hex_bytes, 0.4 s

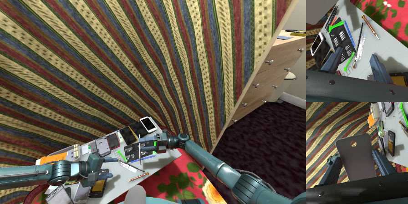R -54 529 338, -99 1 -11, 1 100 0, 68. L -191 586 257, 62 68 38, -30 66 -69, 60. Base. Camera 955, 0 61 79, 100 0 0

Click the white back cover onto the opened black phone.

8008008008008008006849725BE89FC1EBCBBCC4E5800800800
